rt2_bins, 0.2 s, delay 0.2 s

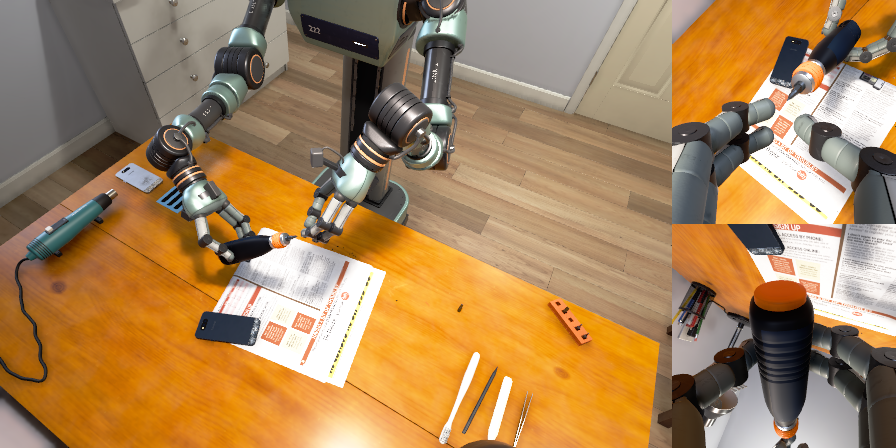R 717 124 135, 25 81 -53, -92 2 -40, 29, tips 0 -24 145, 12 22 146, -12 22 146. L 664 271 248, 53 -33 -78, -73 -65 -22, 14, tips 0 16 145, 12 -15 147, -12 -15 147. Camera 1020 520 799, -54 -31 -78, -52 85 2

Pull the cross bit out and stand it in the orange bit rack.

0 128 128 128 128 128 128 227 128 128 128 128 128 128 128 128 128 130 128 126 107 130 116 228 128 128 128 128 128 128 128 128 128
